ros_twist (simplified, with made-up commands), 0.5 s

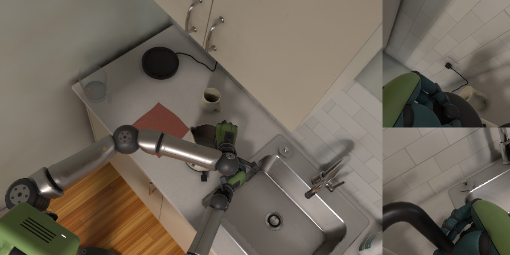R 789 148 88, 24 87 -43, 97 -26 0, 20, tips 16 30 124, 22 64 125, 4 66 125, -13 60 121, -28 62 109. L 743 204 277, 9 42 -91, -61 -70 -38, 7, tips 20 -31 123, 19 -62 125, 7 -45 63, -10 -43 56, -22 -42 51. Camera 246 -233 1530, 28 36 -89, 90 -42 11

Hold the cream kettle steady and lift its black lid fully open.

right_twist: {linear: {x: 0.000, y: 0.000, z: 0.000}, angular: {x: 0.00, y: 0.00, z: 0.00}}
right_gripper: {position: 0.004}
right_thumb: {thumb_x: -0.001, thumb_y: 0.010, thumb_z: -0.002}
right_index: {index_x: -0.001, index_y: -0.003, index_z: 0.000}
right_middle: {middle_x: 0.000, middle_y: 0.004, middle_z: 0.002}
right_ring: {ring_x: -0.001, ring_y: 0.005, ring_z: 0.002}
right_little: {little_x: 0.002, little_y: -0.002, little_z: 0.000}
left_twist: {linear: {x: 0.020, y: -0.024, z: 0.000}, angular: {x: 0.22, y: 0.16, z: -0.06}}
left_gripper: {position: 0.000}
left_thumb: {thumb_x: -0.009, thumb_y: -0.009, thumb_z: -0.001}
left_index: {index_x: -0.007, index_y: 0.003, index_z: -0.001}
left_middle: {middle_x: 0.000, middle_y: 0.002, middle_z: 0.011}
left_ring: {ring_x: 0.001, ring_y: 0.006, ring_z: 0.009}
left_little: {little_x: 0.002, little_y: 0.001, little_z: 0.007}
